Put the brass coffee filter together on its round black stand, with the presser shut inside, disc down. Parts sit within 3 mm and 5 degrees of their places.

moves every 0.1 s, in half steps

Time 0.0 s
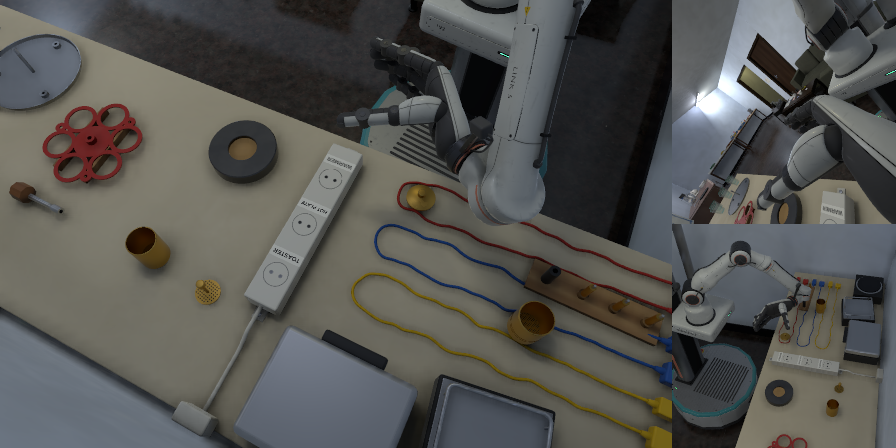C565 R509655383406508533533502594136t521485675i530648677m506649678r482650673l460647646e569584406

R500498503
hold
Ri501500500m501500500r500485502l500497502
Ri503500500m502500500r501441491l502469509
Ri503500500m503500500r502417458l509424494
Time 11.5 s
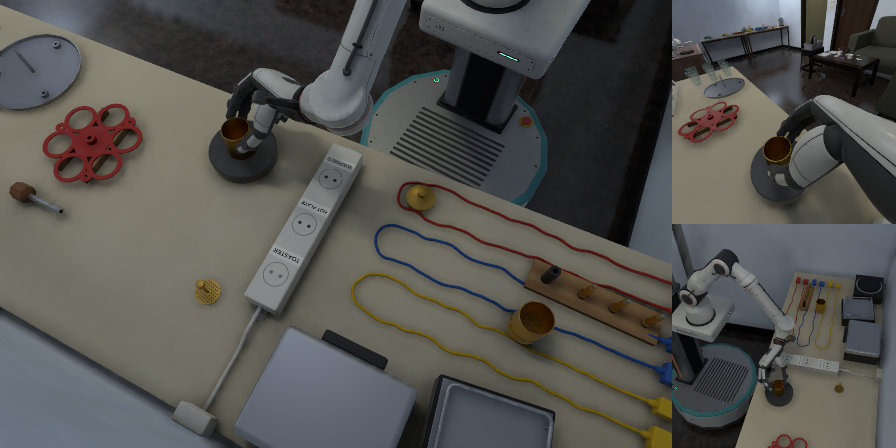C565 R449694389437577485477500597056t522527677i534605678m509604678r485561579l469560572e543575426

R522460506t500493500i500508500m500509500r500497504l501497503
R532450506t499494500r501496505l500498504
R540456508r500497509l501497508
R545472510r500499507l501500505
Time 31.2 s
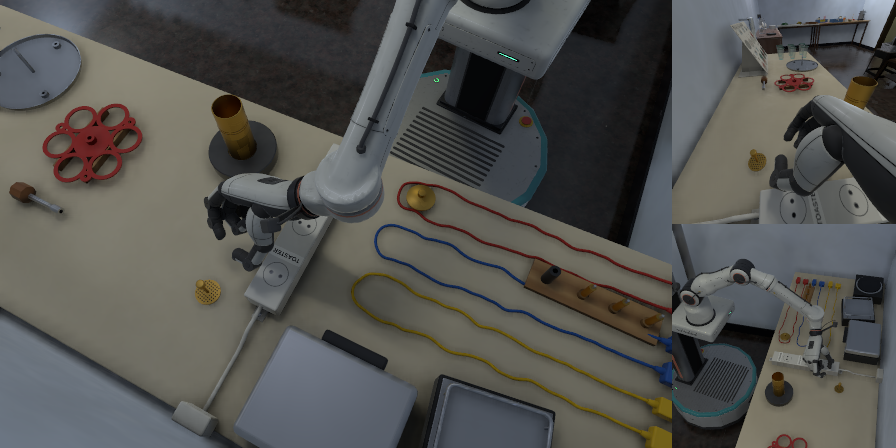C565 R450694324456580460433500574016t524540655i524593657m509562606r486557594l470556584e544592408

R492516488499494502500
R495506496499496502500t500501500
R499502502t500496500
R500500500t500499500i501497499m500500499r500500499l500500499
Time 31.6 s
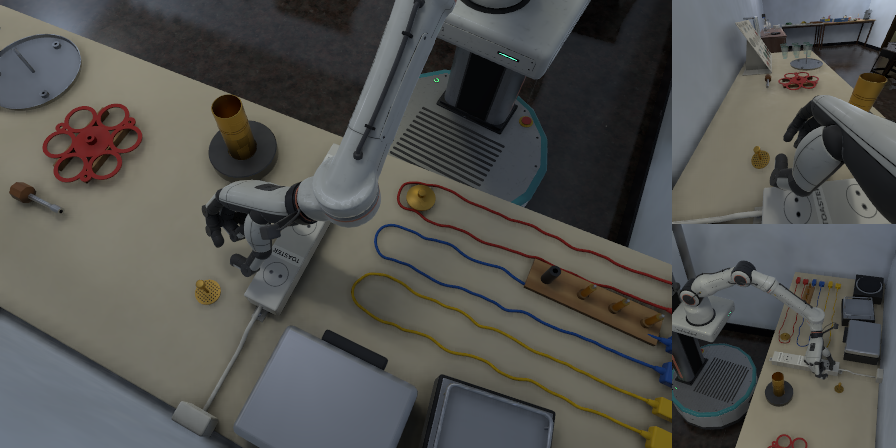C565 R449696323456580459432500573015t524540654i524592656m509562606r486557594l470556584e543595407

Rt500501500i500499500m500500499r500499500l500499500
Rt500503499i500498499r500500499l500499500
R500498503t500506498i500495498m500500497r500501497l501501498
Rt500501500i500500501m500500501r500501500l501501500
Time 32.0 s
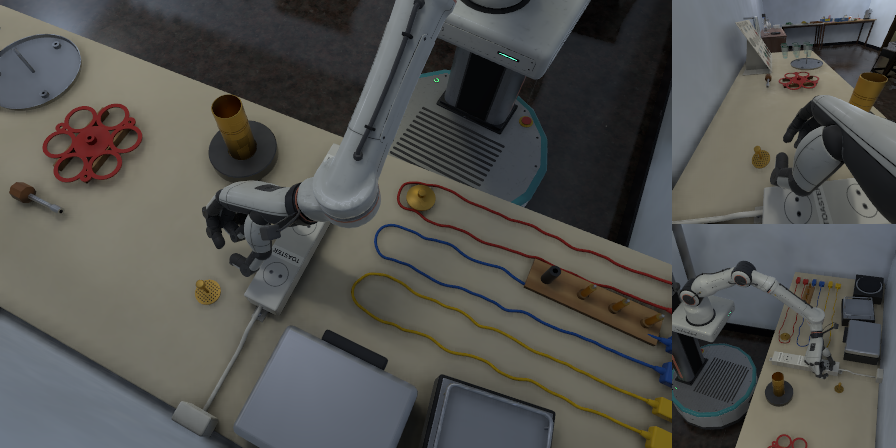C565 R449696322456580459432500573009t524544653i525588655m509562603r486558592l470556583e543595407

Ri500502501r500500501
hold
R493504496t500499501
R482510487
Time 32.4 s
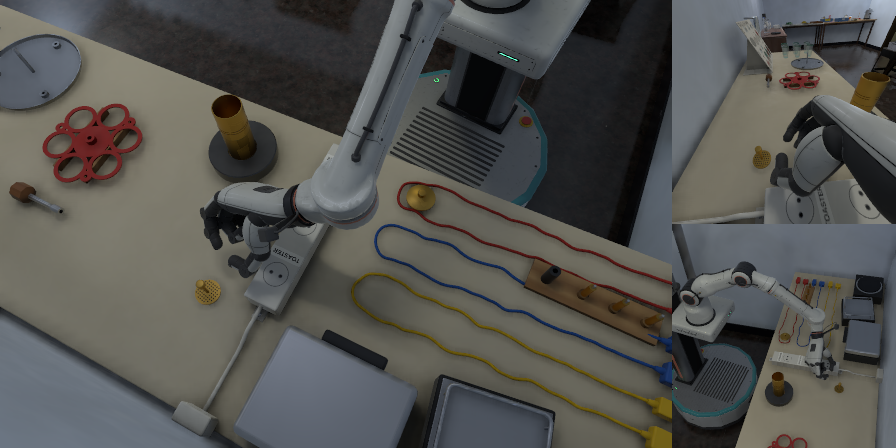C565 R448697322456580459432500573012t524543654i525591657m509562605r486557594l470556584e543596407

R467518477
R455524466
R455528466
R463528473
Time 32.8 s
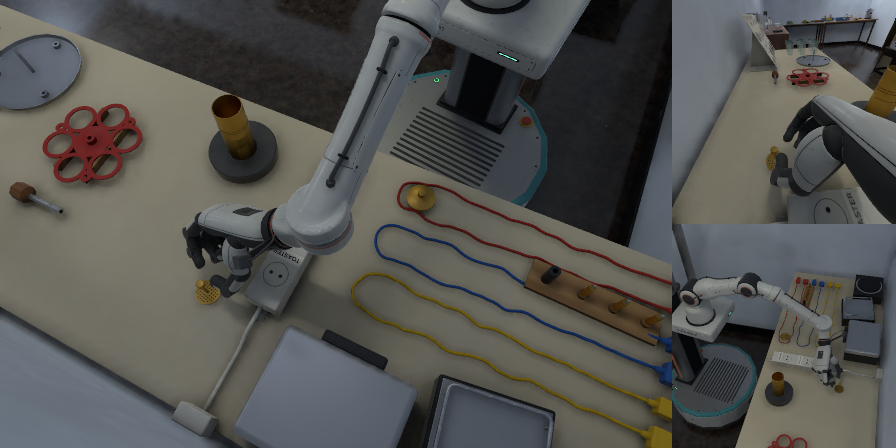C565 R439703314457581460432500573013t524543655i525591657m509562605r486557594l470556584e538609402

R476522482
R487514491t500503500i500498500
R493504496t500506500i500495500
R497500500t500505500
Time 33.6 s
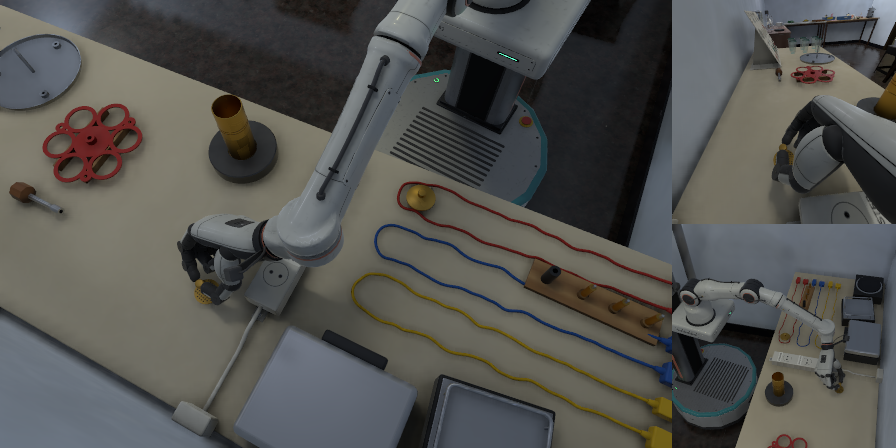C565 R436706312456580459432500573002t524549655i526583657m509562605r486557594l470556584e536617400

Rt500503500i501494500
Rt500500499i500499499
Rt500502498i500497497m500500498r500500498l500500499
Rt501505497i501495496m500499495r500500496l500500496
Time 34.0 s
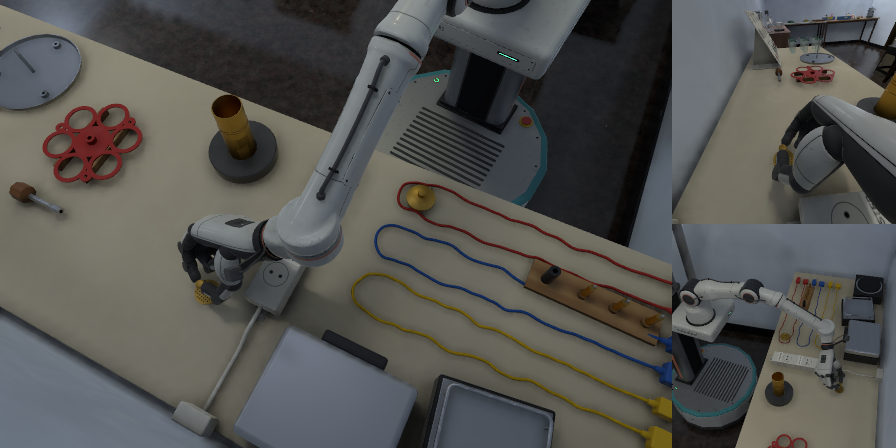C565 R436706312456580459432500573001t524549654i526581656m509562604r486557593l470556583e536617400

R500496503r500500496l501500496
R502484507500502500500t501506498i501495498m500500495r500500496l501501496
R502470513500504500500m500500495r500500496l501501496
R505452531500508500500r500501496
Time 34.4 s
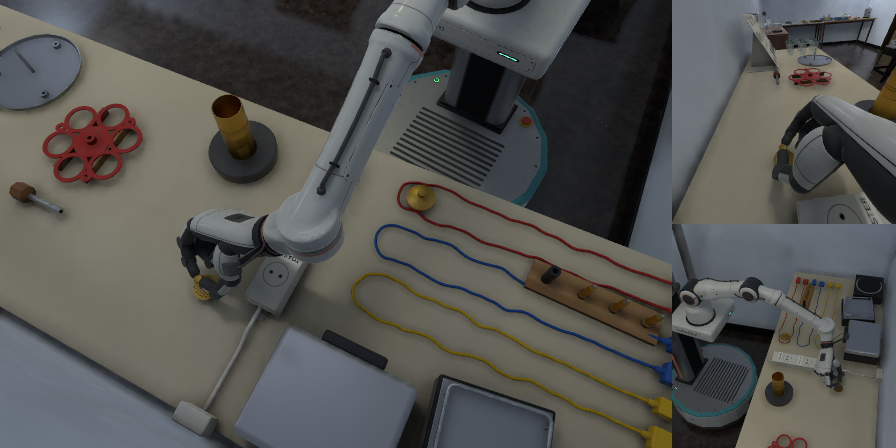C565 R436702314455580460433500574000t525550654i526581656m509561597r486557587l470557578e536615401

R506442551500512500500i501494498m500500496r500501496l500501497
R509432566500516500500m500500496r500501496l500501497
R511432579500518500500
R510432586500518500500m500501496r499501497l500501497
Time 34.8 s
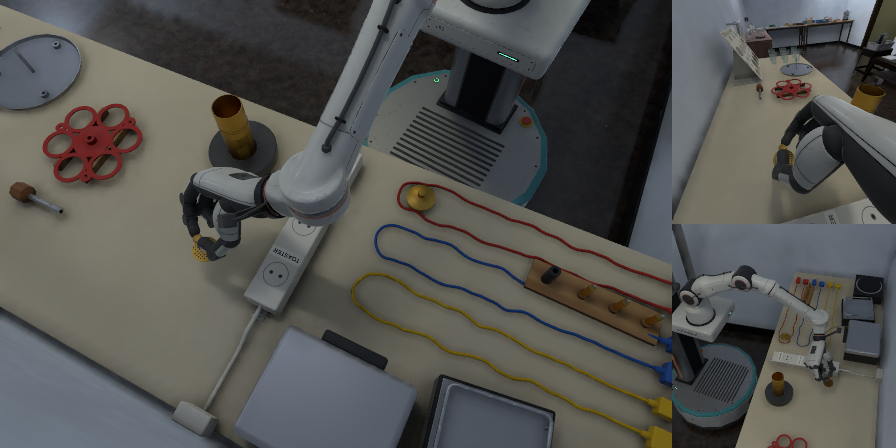C565 R438687329450579465442500582000t525550654i526581657m509561593r486558583l470558574e539598407

R511436589501518498500
R511438589501518498500m500502498r499502498l500501498
R512440593501520498500m500502498r500502498
R512442593501520498500
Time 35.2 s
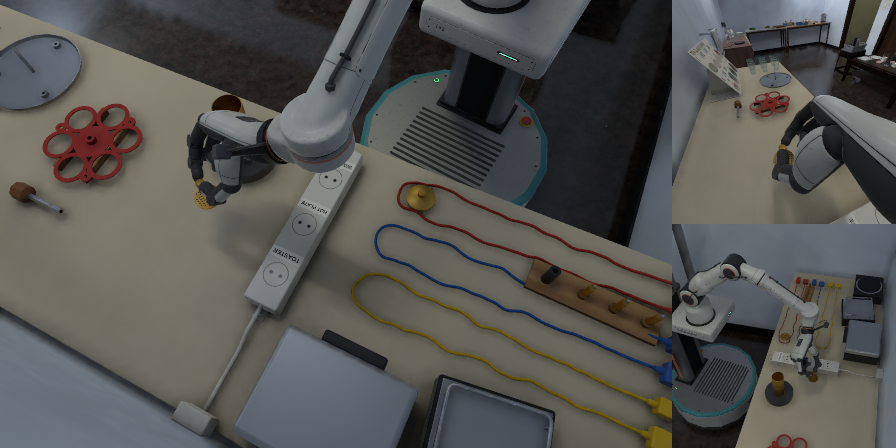C565 R441674349447580471453501589001t525550654i526581657m509564589r486560580l469559572e543582417

R511444594501518498500
R512446596503518500500
R512450596503520500500
R511454594501520498500
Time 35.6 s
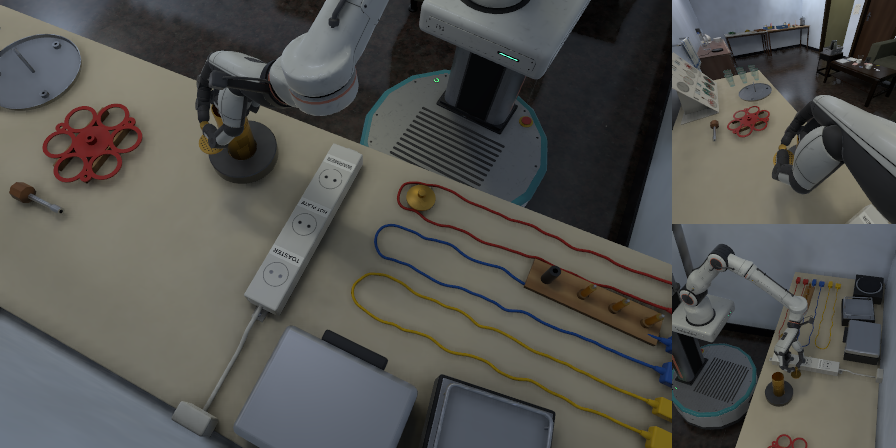C565 R443663370443580479466501594001t525550654i526581657m509564589r486560580l469559572e547571429

R511462591501518498500
R511474579503516500500
R509486563502512501500
R505496544500510500500
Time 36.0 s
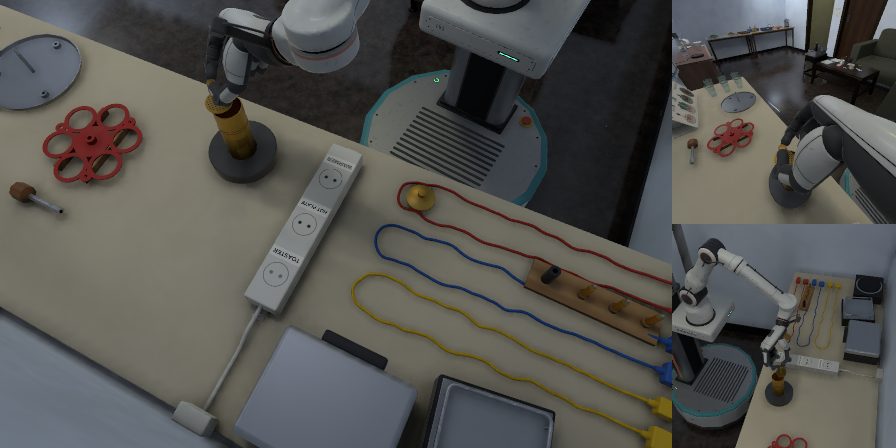C565 R445658385442580484474501597001t525550654i526581657m509564589r486560580l469559572e551564438

R502502528
R501506517503504500500
R502506510503504500500
R502504504
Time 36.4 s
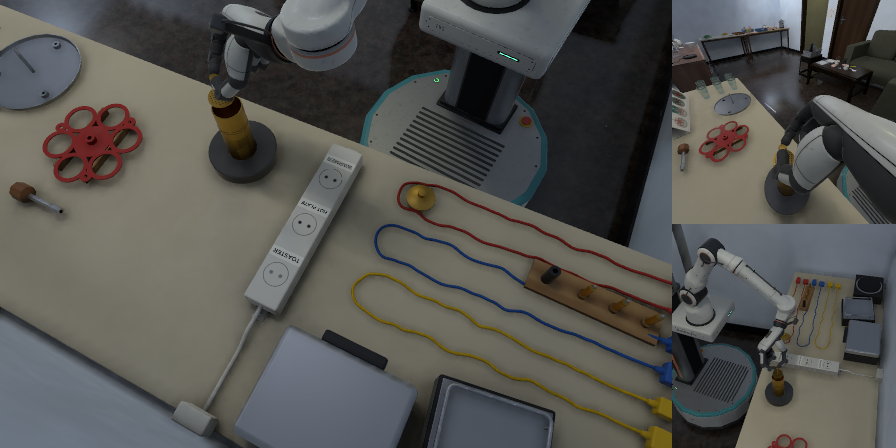C565 R445660388442580486477500597001t525550654i526581657m509564589r486560580l469559572e550564439

hold
hold
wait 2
R503510503
R503522503
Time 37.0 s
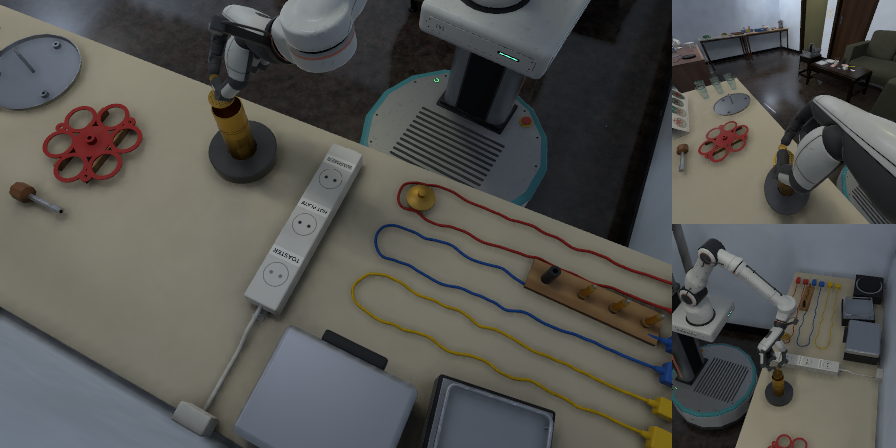C565 R445661389442580487478500597001t525550654i526581657m509564589r486560580l469559572e550564438

R504526501
R503524500
R502520501
R500516503
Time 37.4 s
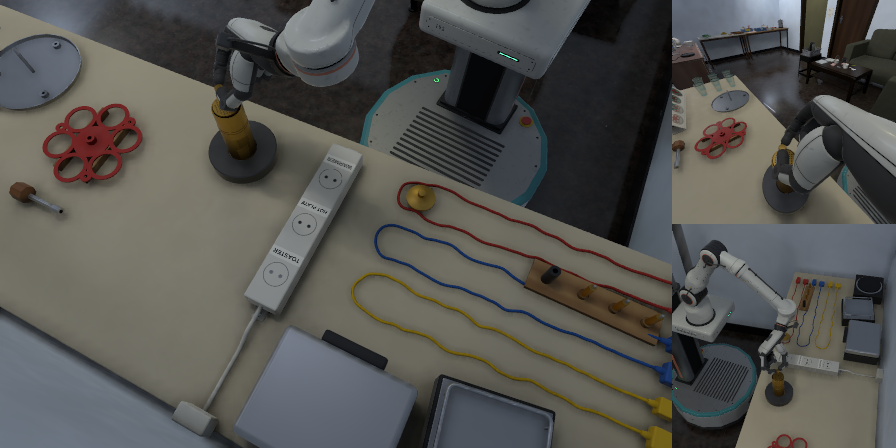C565 R446666388442580487478500597001t525550654i526581657m509564589r486560580l469559572e549566436

hold
hold
R502498501
hold
R502500501
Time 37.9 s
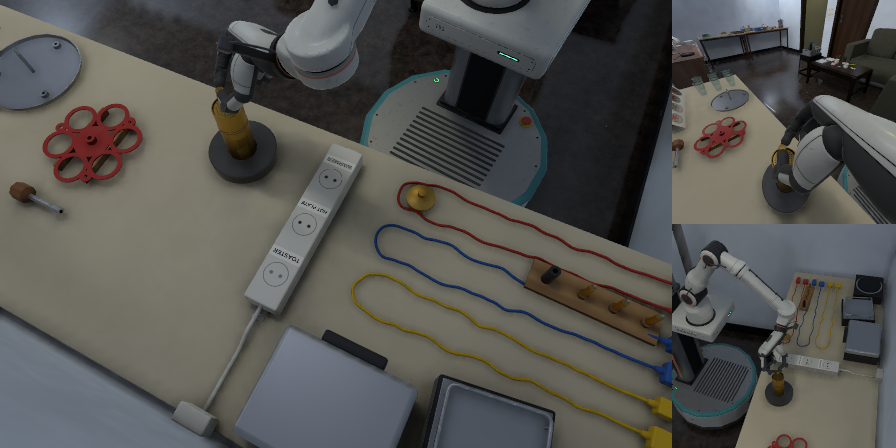C565 R446668388442580487478500597001t525550654i526581657m509564589r486560580l469559572e548566436

R502508501
R502520501
R502530501
R500532503
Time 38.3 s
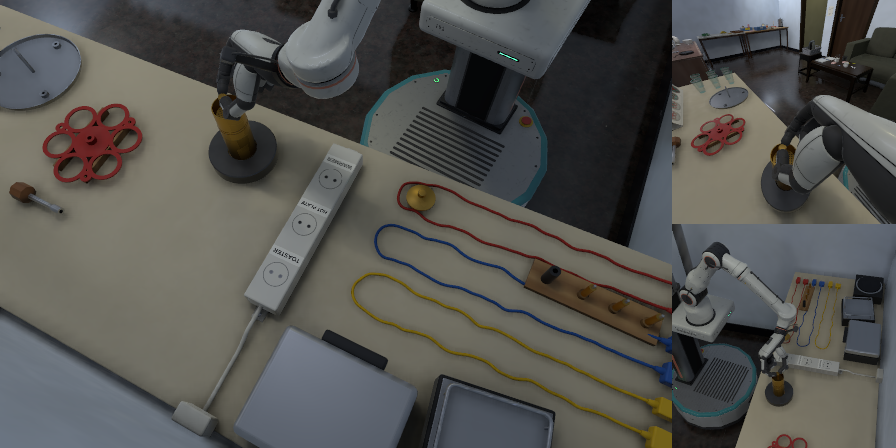C565 R446673388442580487478500597001t525550654i526581657m509564589r486560580l469559572e547567434

R500524503
R503516503
R503508503
hold
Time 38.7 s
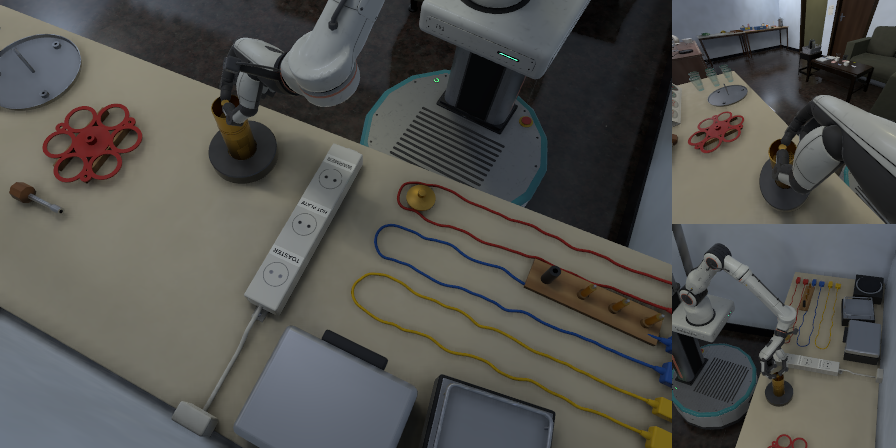C565 R446676389441580487478500597001t525550654i526581657m509564589r486560580l469559572e546569433

hold
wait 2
R500496500t500503499i500497499
Rt499500500i500499500
R502494501t500499500i500501500
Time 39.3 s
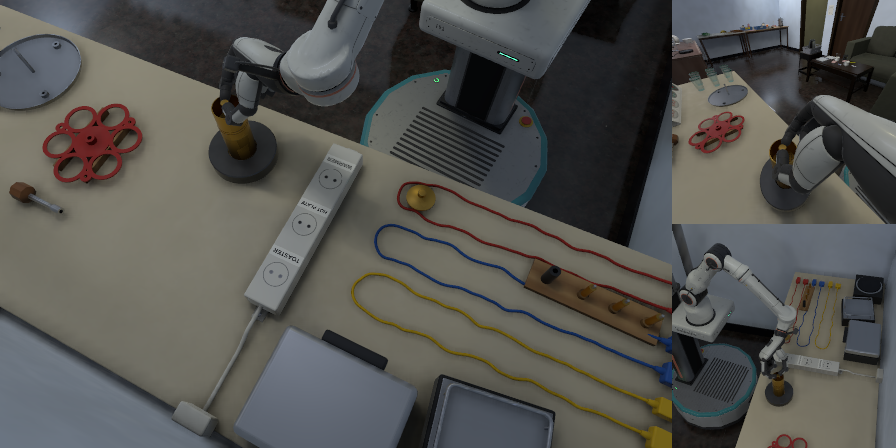C565 R446676388442580487478500597002t524549655i526581657m509564589r486560580l469559572e546569433

R503492503t500498500i500502500
R507486504t501498499i500502499
R513478506t500494500i499507500m500499505r500498503l500499502
R528468508i499508499m500499508r500497509l501497508
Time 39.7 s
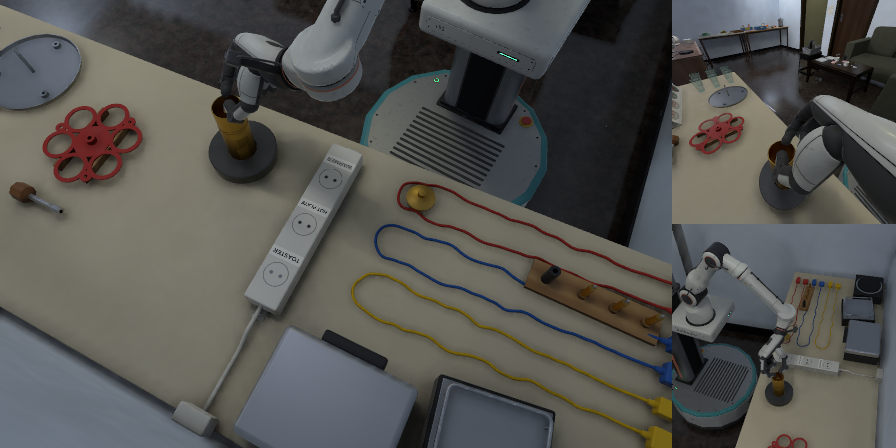C565 R447673389442580487477500597007t524546654i526585657m509564590r486560580l469559572e548567434

R545460510m500499508r500498508l500499506
R553470512m500500509l500499503
R550482512m500499508r500500503l501498504
R535492509m500499506r500500503l501498504
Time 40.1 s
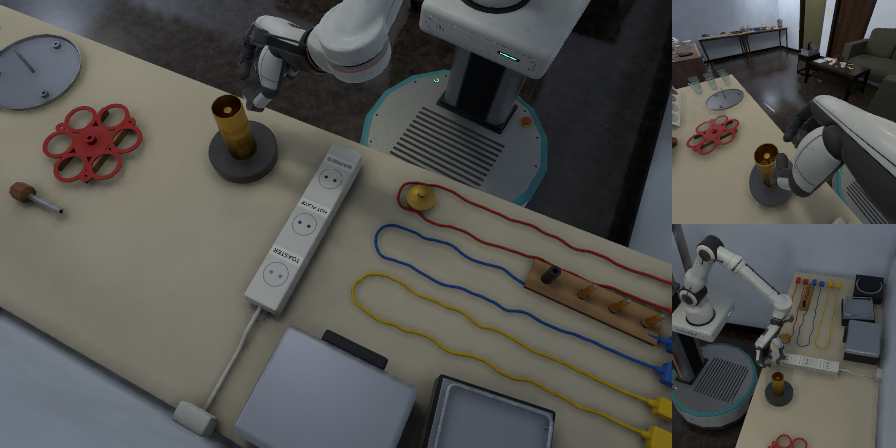C565 R458667391441580487477500597013t524542655i525591656m509562602r486557589l469556579e555562440

R520496504m500500503r500500503l501499505
R510498504r500500503
Rr500500503
hold
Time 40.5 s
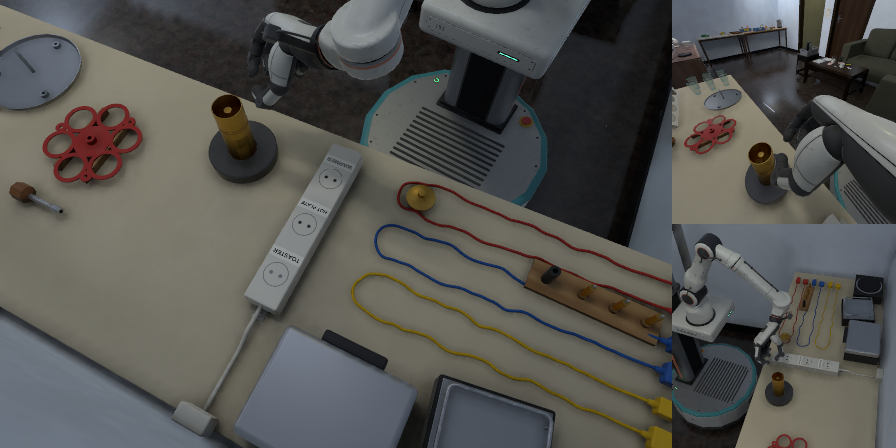C565 R460666392441580487478500597013t524542655i525591656m509562605r486557593l470555584e556561441

hold
hold
R514504499
R529510494498498499500
R550516488500496497500
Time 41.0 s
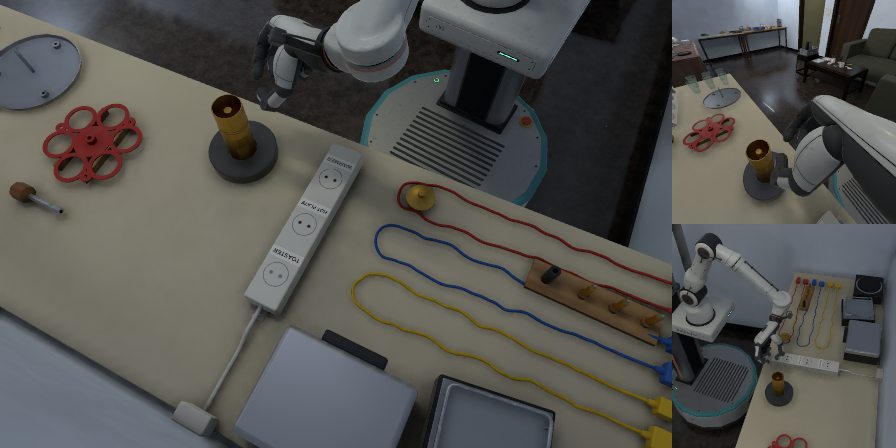C565 R463668391442580486477500597013t524542655i525591656m509562605r486557594l470555584e557561441

R567522484
R582530479501496496500
R592534476502494494500
R595534476502494494500
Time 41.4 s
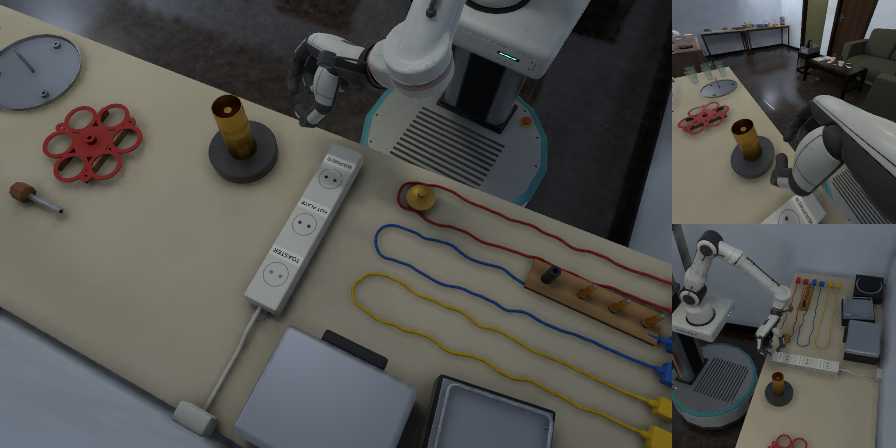C565 R481674386444582485474499597013t524542655i525591656m509562605r486557594l470555584e562561438

R593534478500496494500
R596536478500496494500
R596536475501494493500
R596536475501494493500
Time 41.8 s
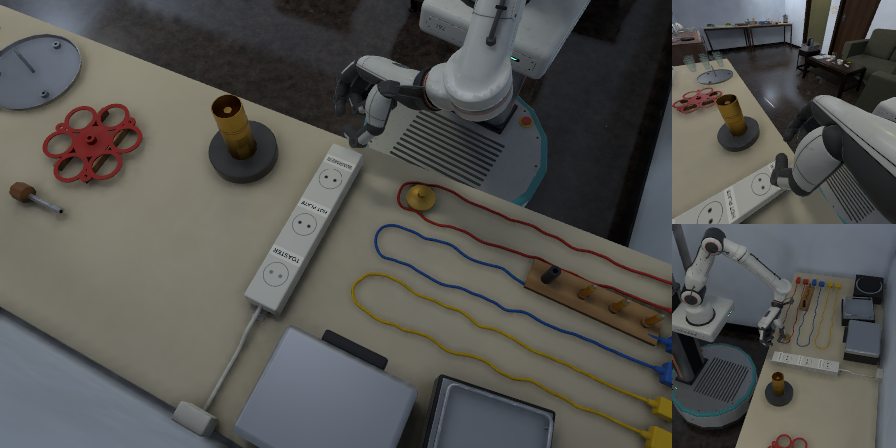C565 R502682380447583484471499596013t524542655i525591656m509562605r486557594l470555584e568562434

R595534476501494493500
R595534476501494493500
R595534476499494492500
R595536476501494490500
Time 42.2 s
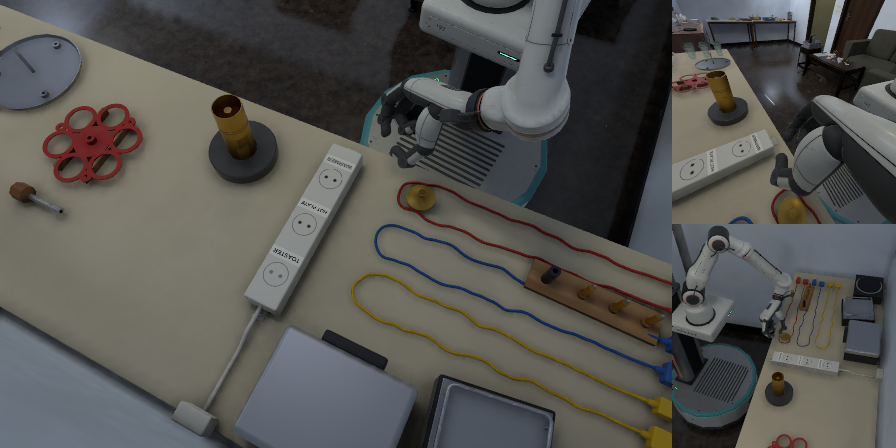C565 R523690375450585483467499594013t524542655i525591656m509562605r486557594l470555584e575564428

R593534475501494493500
R592534476501494493500
R588532478501494493500
R575526480501496493500
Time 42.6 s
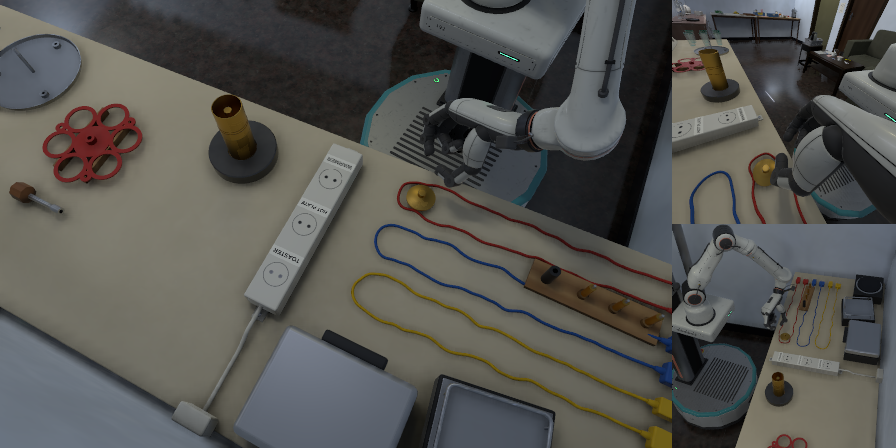C565 R544697369454587483463499593013t524542655i525591656m509562605r486557594l470555584e583569422

R558522485501496493500
R538514490
R522508496498498496500
R510502498
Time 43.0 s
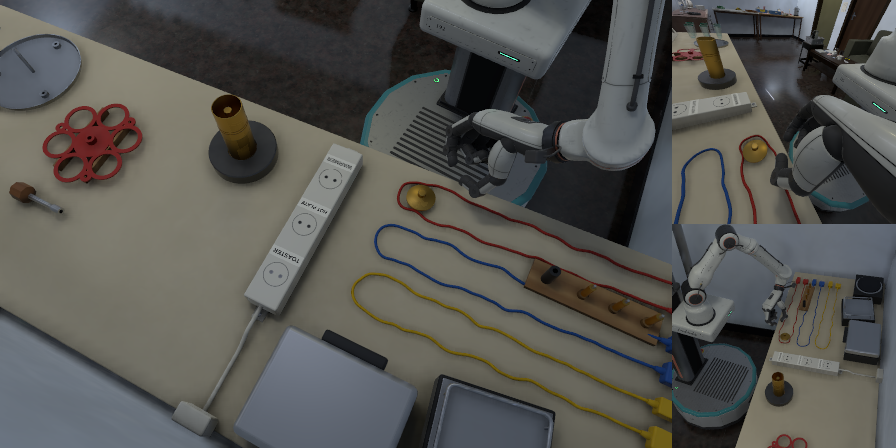C565 R553701367456588482462499592013t524542655i525591656m509562605r486557594l470555584e587571419

R503500500
hold
hold
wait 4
R497498503
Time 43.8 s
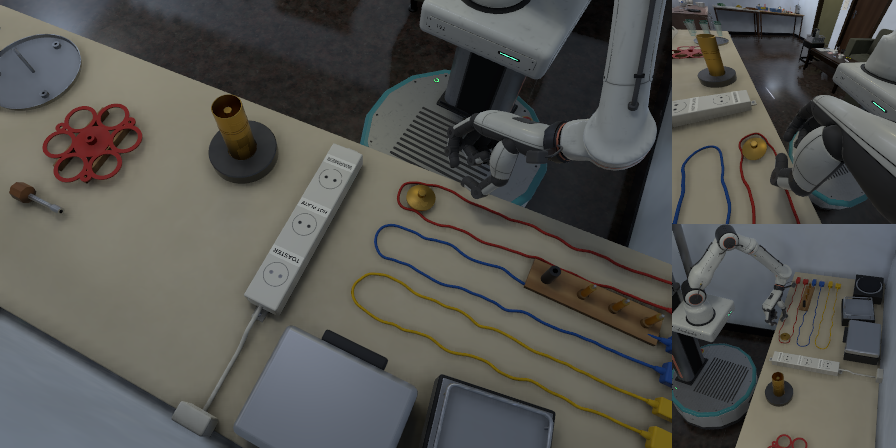C565 R554701367457588482461500592013t524542655i525591656m509562605r486557594l470555584e587571419

hold
hold
hold
R487504499
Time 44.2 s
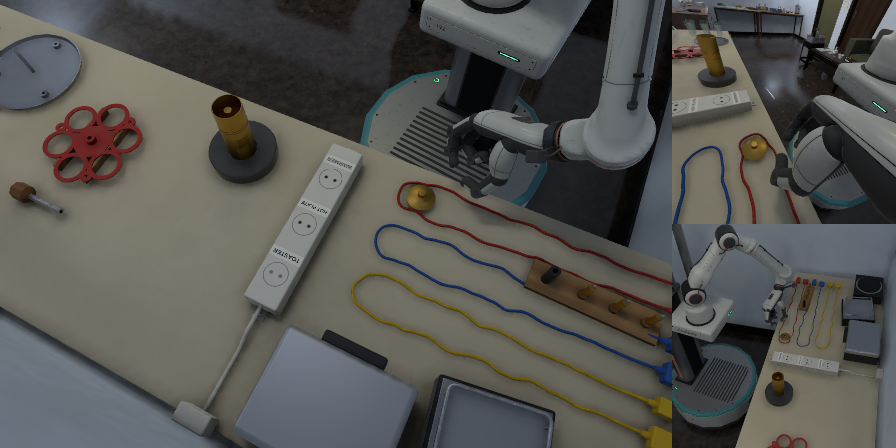C565 R553701367457588482461500592013t524542655i525591656m509562605r486557594l470555584e587571419

R474508499
R457514497
R451518495
R457518492
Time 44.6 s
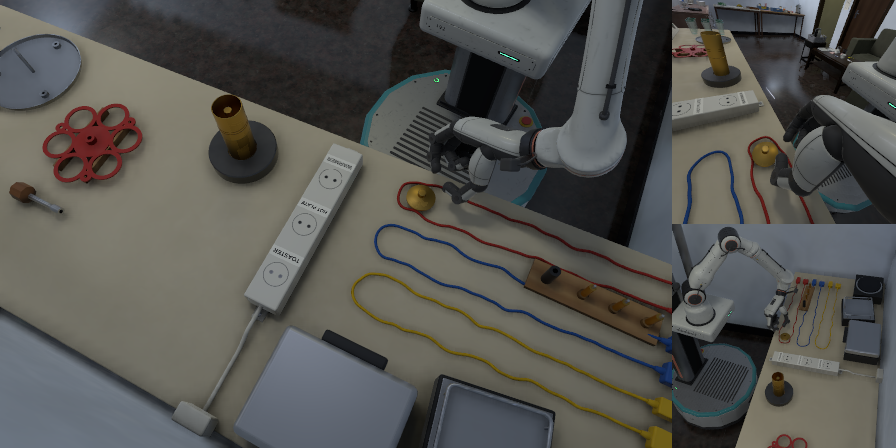C565 R544705365457588482462500592013t524542655i525591656m509562605r486557594l470555584e584573417

R467516492
R468520491
R469524489
R475522492
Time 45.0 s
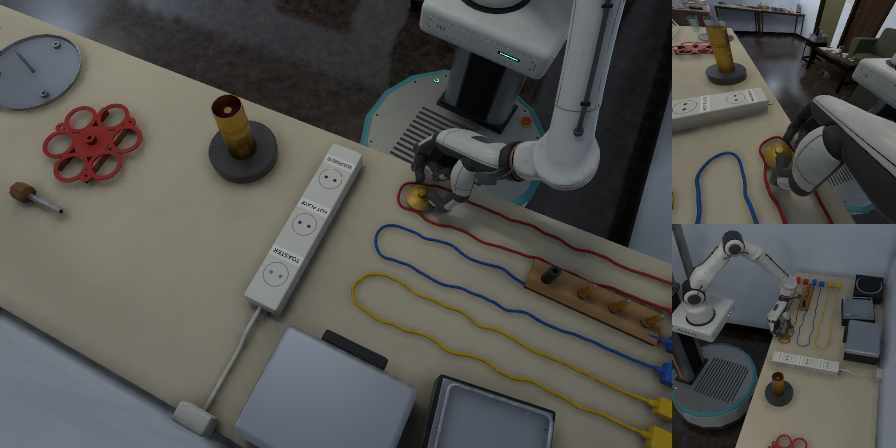C565 R538710363457588482462500592013t524542655i525591656m509562605r486557594l470555584e580576413

R485514495t500503500i500498500
R494506500t500505500i500495500
hold
R497498503t500503500i500495500
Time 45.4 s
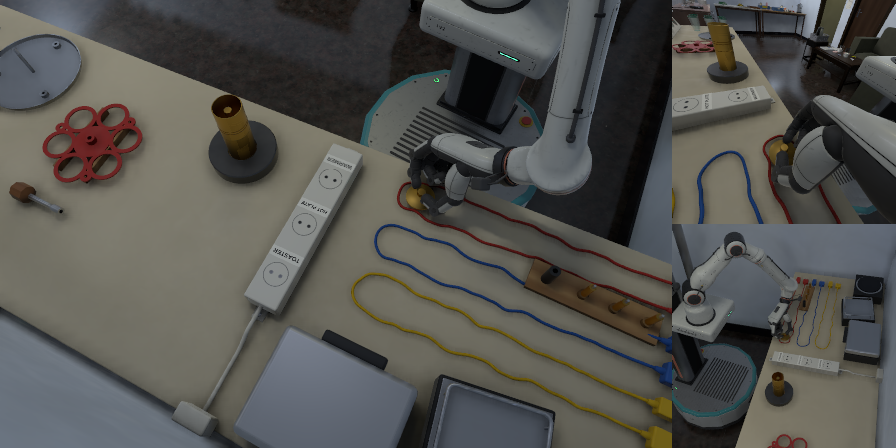C565 R536712362457588482461500592006t524547655i525587656m509562605r486557594l470555584e580578411

Rt500502500i500495500
Rt500502500i500495500
Rt500503500i500495500
Rt500499500i500499500
Rt501502498i501497498m500500499r500500499l500501499
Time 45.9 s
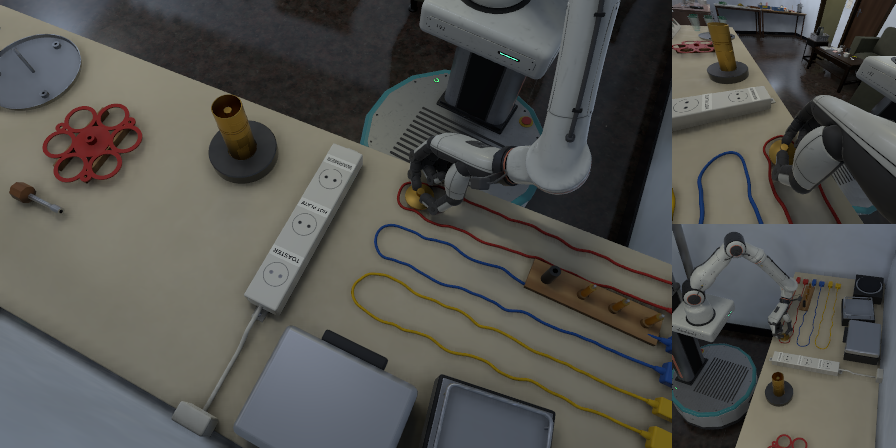C565 R536712362457588482461500592003t524548655i525583657m509562605r486557594l470555584e579578411

Rt501506496i501494496m500500495r500500496l501501496
Rt501509496i501492496
R499496502m500500495r500500496l501501496
R495486503m500500496r500500496l501501496
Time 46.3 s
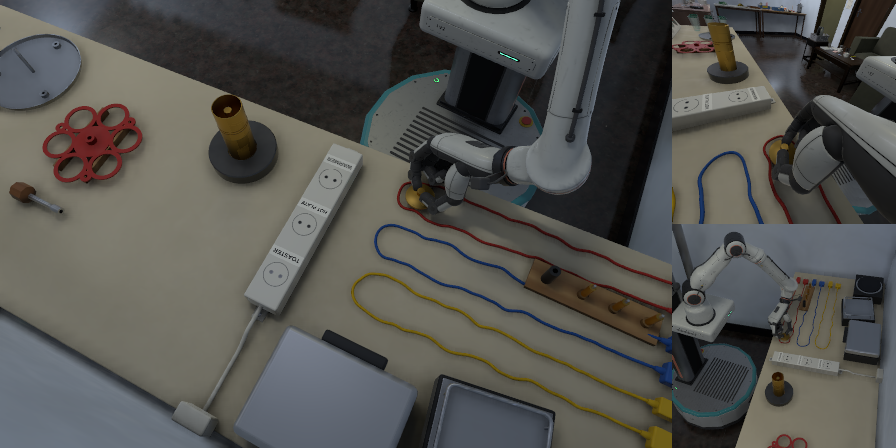C565 R536711362457588482461500592001t524550654i526581656m509562599r486557589l470557580e579578411

R488474505500502500500i502492497m500500496r500500496
R471460512t501508497m500500496r500501496l500501497
R452448516500504500500m500500496r499501496l500501497
R435442520500504500500i501492496m500500496r499501496l500501497
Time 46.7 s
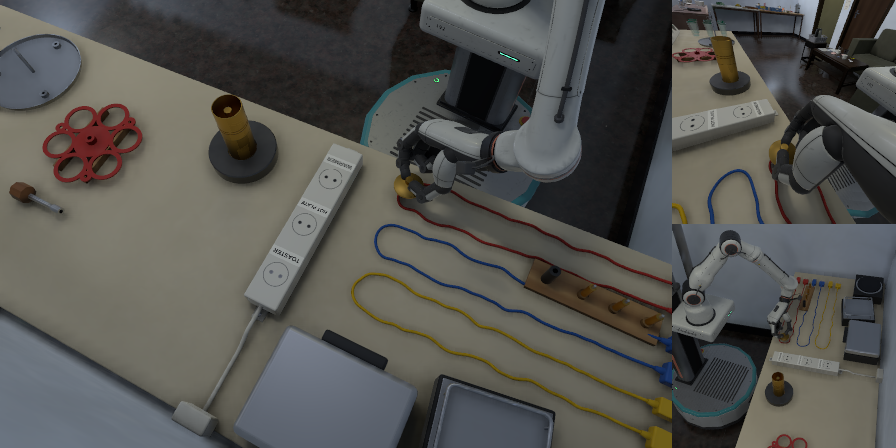C565 R528702364457589483463501593001t525550654i527581656m509562594r486558584l470558575e576573416

R424438524500504500500m500500496r500501496l500501497
R418442527500506503500
R415444527500506503500m500501497r500502498l500501498
R414446526
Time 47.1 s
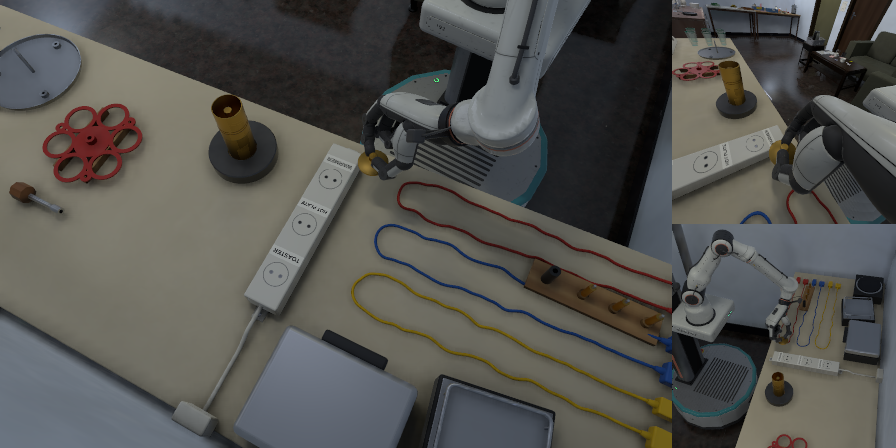C565 R510690370457589484466501594001t525550654i526581656m509563589r486560580l469559572e569567425

R413448527500504503500
R414452529500506503500m500501500r499502499
R413452527500506503500
R411454526500506503500
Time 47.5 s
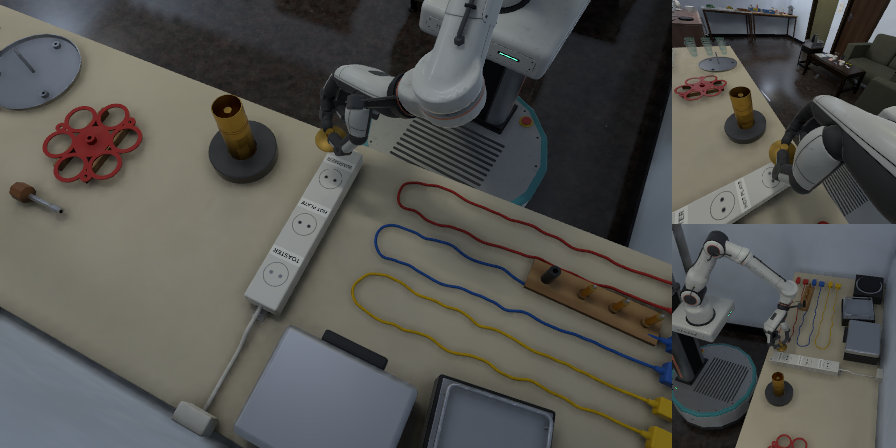C565 R491679375457589485469501595001t525550654i526581656m509564589r486561579l469560572e563563432

R410456528500506503500
R408458529500506503500
R410460530
R411464529500504503500
